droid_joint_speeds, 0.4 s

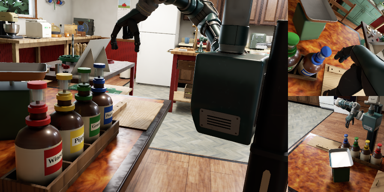R joints 133 38 -90 118 96 -92 81, 426 -35 1125, 0 -1 -100, 100 -2 0, 80, tips 15 -1 124, 24 94 125, 6 94 125, -9 41 66, -21 39 59. Torso joints 576. Base. Camera -111 764 1202, 47 -84 -25, -86 -50 7

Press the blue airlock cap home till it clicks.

done
